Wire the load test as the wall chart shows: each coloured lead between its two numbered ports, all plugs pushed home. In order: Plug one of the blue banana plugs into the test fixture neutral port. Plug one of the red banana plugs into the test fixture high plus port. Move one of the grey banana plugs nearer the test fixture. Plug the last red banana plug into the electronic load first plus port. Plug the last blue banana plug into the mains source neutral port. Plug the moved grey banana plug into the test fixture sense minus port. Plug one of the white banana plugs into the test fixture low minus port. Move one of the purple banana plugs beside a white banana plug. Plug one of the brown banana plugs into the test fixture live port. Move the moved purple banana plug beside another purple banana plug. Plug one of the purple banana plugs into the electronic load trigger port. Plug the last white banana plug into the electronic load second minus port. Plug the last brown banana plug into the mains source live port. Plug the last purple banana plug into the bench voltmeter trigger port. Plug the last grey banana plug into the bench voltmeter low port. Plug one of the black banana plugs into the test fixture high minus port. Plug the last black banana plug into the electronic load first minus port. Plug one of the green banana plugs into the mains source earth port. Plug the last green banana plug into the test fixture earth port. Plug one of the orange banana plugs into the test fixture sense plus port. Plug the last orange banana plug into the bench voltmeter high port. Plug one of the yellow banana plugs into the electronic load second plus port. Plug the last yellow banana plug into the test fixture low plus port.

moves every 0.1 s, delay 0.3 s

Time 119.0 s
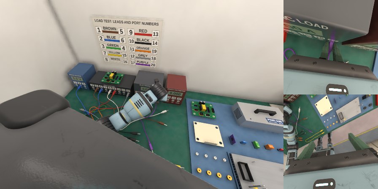C547 R584533279501600501588500453110e625515224 L526645371511586550598500479022e458613301 E528547

L499495497501500500500
L499488493501501500500
L500482487501505500500
L502478481500511500500
L505484480499518500500
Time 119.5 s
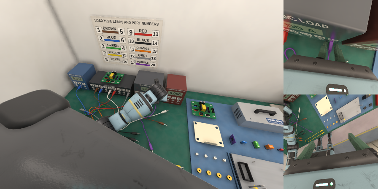C547 R584533279501600501588500453110e625515224 L526644370511586550598500479024e458613300 E528547

L508496484499524500500
L511506487499527501500
L512508488499528501500
L512507487499528500500
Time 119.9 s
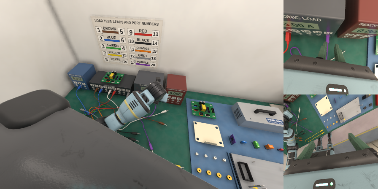C547 R584533279501600501588500453110e625515224 L528637362523586546589500455024e452615300 E528547

L511507487500527500500
L511507487500527501500
L510507487499526501500
L508505489499521500500
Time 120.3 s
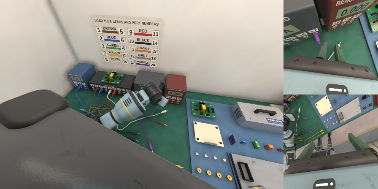C547 R584533279501600501588500453110e625515224 L532639357537586534568500427024e447614302 E528547

L506504492500515500500
L504504496500509500500
L504503499500504500500
L503503500
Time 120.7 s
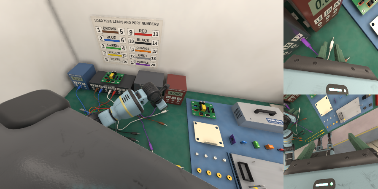C547 R584533279501600501588500453110e625515224 L536642352546587520539500408024e445612305 E528547

hold
hold
hold
L500504500
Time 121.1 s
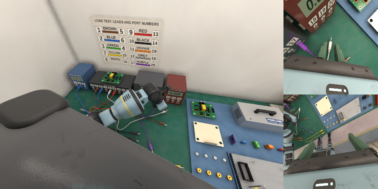C547 R584533279501600501588500453110e625515224 L537643352547587517534500406024e445612305 E528547

L500508499
L500514499500499500500
L500518499
L500519499
L500515499
